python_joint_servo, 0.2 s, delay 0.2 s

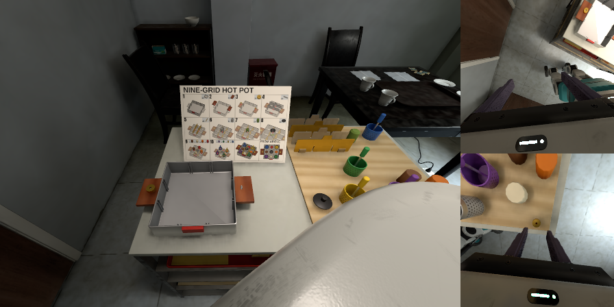R joints 98 136 -103 62 -91 80 -37, -88 -761 85, 1 0 -100, -59 -81 0, 50. L joints -1 130 40 100 -40 111 -144, 301 322 497, 0 0 -100, 0 -100 0, 128. Torso joints 402. Base. Head -34 45. Camera 137 -46 574, 59 -40 -70, -57 -82 0
right.servo_j([1.703, 2.366, -1.803, 1.077, -1.584, 1.403, -0.651])
right.gripper.move(0.050)
left.servo_j([-0.022, 2.265, 0.698, 1.751, -0.700, 1.933, -2.522])
left.gripper.move(0.128)
torso.move(0.402)
base.move(0.000, 0.000, 0.000)
head.move(-0.602, 0.781)

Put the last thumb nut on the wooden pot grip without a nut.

right.servo_j([1.722, 2.355, -1.832, 1.064, -1.588, 1.383, -0.648])
left.servo_j([-0.022, 2.266, 0.698, 1.751, -0.700, 1.932, -2.521])
head.move(-0.600, 0.780)
